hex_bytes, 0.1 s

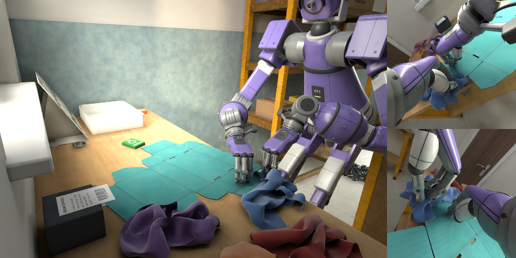R 170 399 678, 3 94 -34, 8 -34 -94, 0, tips 13 50 121, 22 46 124, 4 51 124, -13 51 122. L 255 378 708, -1 100 1, 82 0 57, 0, tips 22 -47 122, 21 -62 126, 9 -54 129, -12 -47 121. Base. Camera 1155, 1 33 94, 100 -2 0

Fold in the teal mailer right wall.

800800800800800800FFF8008008008008008008008008008008008007CF7C480A8008017ACFFF800800800800800800800800800800800800800800800
